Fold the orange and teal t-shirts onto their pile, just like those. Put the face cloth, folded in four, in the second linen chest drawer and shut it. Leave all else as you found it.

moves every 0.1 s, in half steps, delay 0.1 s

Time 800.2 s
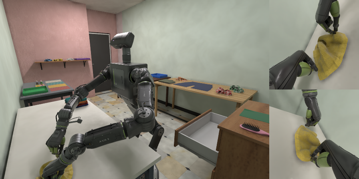C515 R398632402499600496485496401000t514543624i516557626m507545563r490543556l478542551e394573504 L417634362496599489600504499000t509444620i519459619m506451569r490457556l478458551e513570384

R503460510496516501500 L507454502504488505500t511476484
R503466510496514501500 L507460502504490505500
R501472509497512500500 L506466501502492503500
R502482506 L504480502t509483490i502512493m500500497r500499498l500499499
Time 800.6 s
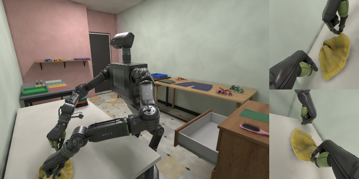C515 R398625404498600493474492404000t514543624i516557626m507545563r490543556l478542551e392573507 L418625362493599491599508508000t509444619i519459619m506451568r490457556l478458551e518566383

R501492504500502500500 Lt508491496i502504496l500499498
L500496503500500500500t506499501i500497500r500499498
Lt506506504i500490503m500500497r500499498l500499498
L500498503t505508505i500489505m500500499r500499500l500499500
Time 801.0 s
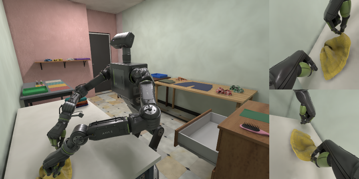C515 R398623404498600493472492404000t514543624i516557626m507545563r490543556l478542551e391573507 L418623362493599492599508509000t508446620i519457619m506451566r490457554l478457549e519566383

L500506503502504499500t505512505i500487505m500501500r500501501l501501503
L501514504502506499500t504520504i500483505m500503504r500502505l501502505
L501518504503508498500t503526503i500480504m500504506r500503512l502504510
L500522503503510498500t503518501i500486501l501503508
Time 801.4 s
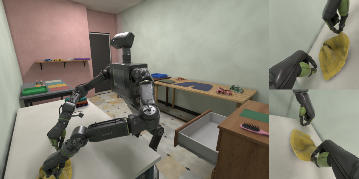C515 R398624404498600493472493404000t514543624i516557626m507545563r490543556l478542551e391573507 L418626362493600493600507506000t511460625i519441624m506453568r490458557l478459552e518566383

L498524504504512495500t501510500i499494500m500502504
L499526506504512495500t502503499m500502503l500500502
L499526506504514495500i498500500m500502503
L500526503504512495500i498500500
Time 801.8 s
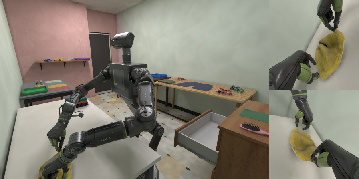C515 R398624404498600493472493404000t514543624i516557626m507545563r490543556l478542551e391573507 L418632363496600497600504497015t513474625i518432625m506456573r490459566l479461559e515568384

L500524503503512498500t501500500
L501522504503510498500
L501520504502510496500t501500500i499501500
L500516503502508496500t501500500
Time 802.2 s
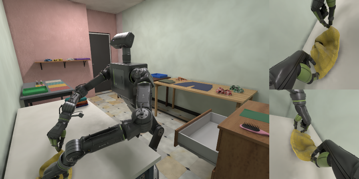C515 R398624404498600493472493404000t514543624i516557626m507545563r490543556l478542551e391573507 L418637363499600500599501489014t514474625i516432625m506457574r490459566l479461560e511571385

hold
L500500503
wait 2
L501502504
L498508504
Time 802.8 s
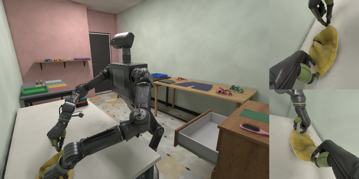C515 R398624404498600493472493404000t514543624i516557626m507545563r490543556l478542551e391573507 L418639363500600500599500486014t515474625i516432625m506457574r490459566l479461560e508572386

L498514504
L497516502
L498514501
L500510503i499500501
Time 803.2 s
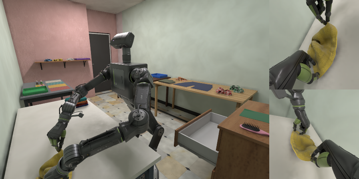C515 R398624404498600493472493404000t514543624i516557626m507545563r490543556l478542551e391573507 L417642363500600500599500486014t515474625i516433625m506457574r490459566l479461560e507573387

Lt500498500i499498501
R500498500 L502508503t501493499i500502500m500500499r500500499l500500499
Lt501489498i501506499m500500497r500500497l500500497
L502506503t501492498i500504499l501500497
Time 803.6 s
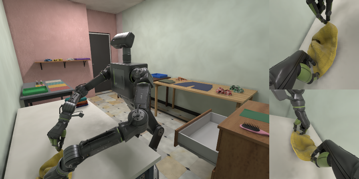C515 R399623404498600493472492404000t514543624i516557626m507545563r490543556l478542551e391573507 L417643363499600500599501486013t515474625i515434625m506457574r490459566l479461560e506574387

Lt500497500i500502500m500500497r500500497
Lt500501500i499500500m500500497r500500497l500499498
Lt500502501i500499501r500499498
Lm500500499r500499500
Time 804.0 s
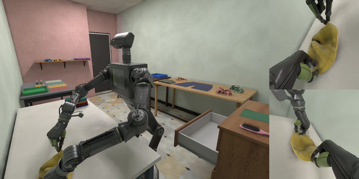C515 R398623404498600493472493404000t514543624i516557626m507545563r490543556l478542551e391573507 L417643363499600500599501486004t515466623i516437625m506457570r490459562l479461556e506574387

Lm500500501r500500501l500500501
Lr500500502
Lm500500502l501501502
Lt501492498i501508498
Lt502479493i503520493m500499499r500500499l500500499
Lt504468485i506531485m500500497r500500497l500500498
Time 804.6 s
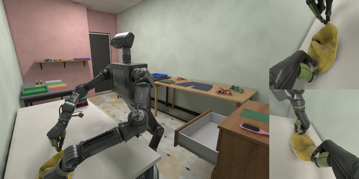C515 R398623404498600493472493404000t514543624i516557626m507545563r490543556l478542551e391573507 L417643363499600500599501486000t516463623i516440624m506457571r490459563l479461557e506574387

Lt504470484i506529484m500500497l500500498
L502506503t504470484i506529484m500500497r499500497l501499498
Lm500500497r499500497l501499498
Lm500500497l501499498
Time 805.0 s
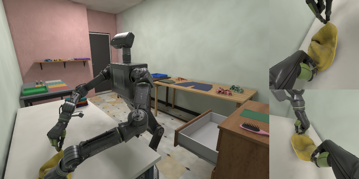C515 R398623404498600493472492404000t514543624i516557626m507545563r490543556l478542551e391573507 L417643363499600500599501486000t516459622i516443623m506456568r490459560l479460555e506574387

Lt504470484i506530484m500500497r500499498l500500498
Lm500499498r500499498l500499498
Li506531483m500499498
Lt504469484r500499499l500499499
Lt504469483
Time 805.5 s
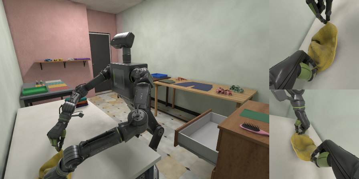C515 R398623404498600493472492404000t514543624i516557626m507545563r490543556l478542551e391573507 L417643363499600500599501486000t516459622i517443624m506455563r490458557l478459552e506574387

L504506505r500499499
hold
L504504505
hold
L504506505i506532482
hold
hold
hold
Lt504468483
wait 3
L505490506500500500500
L508474507500496500500
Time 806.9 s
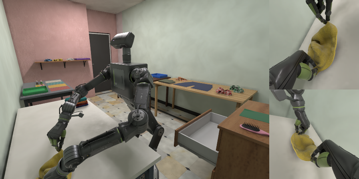C515 R398623404498600493472492404000t514543624i516557626m507545563r490543556l478542551e391573507 L417643363499600500599501486000t516459622i516443624m506455563r490457556l478458551e506574387

L509458506500494503500
L509446506499492506500
L509442509499492506500
L509444509501494504500
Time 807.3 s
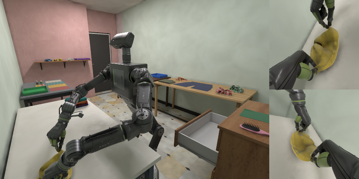C515 R398624404498600493472493404000t514543624i516557626m507545563r490543556l478542551e391573507 L418637364498600500599502489000t516458622i516443624m506455563r490457556l478458551e512571385

L508450507501494504500
L506458505500494503500
L502476503
hold
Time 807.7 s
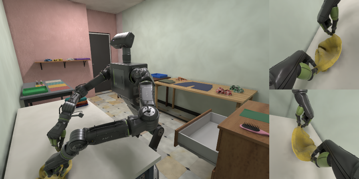C515 R398623404498600493472493404000t514543624i516557626m507545563r490543556l478542551e391573507 L420625365494600500600506495000t516458622i516443624m506455563r490457556l478458551e518567383

hold
hold
R500482510498504501500 L506480508500498500500
R499466516498508501500e486484505 L511464512500494500500
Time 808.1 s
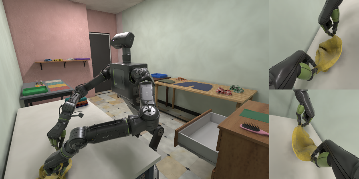C515 R398623404498600493472493404000t514543624i516557626m507545563r490543556l478542551e391573507 L420624365494600500600506495000t516458622i516443624m506455563r490457556l478458551e518567383

R497456520500510500500e485480506 L511454515498492501500
R498454521500508500500 L510452517498492501500
R498452524501510502500 L511450519500490500500
R497450527501512502500 L513448521500490500500
